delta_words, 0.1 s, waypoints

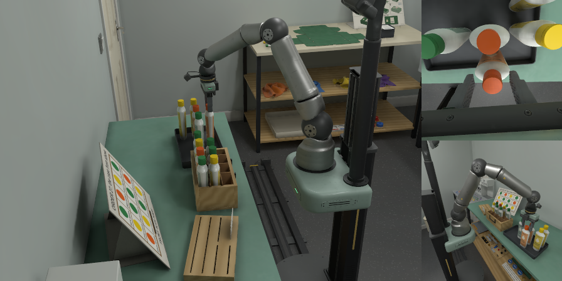R -44 847 1913, 0 100 0, -18 0 98, 54. Base. Camera 1032, -2 47 88, 100 4 0

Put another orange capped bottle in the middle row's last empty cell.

R right 0 close 40 B500501500
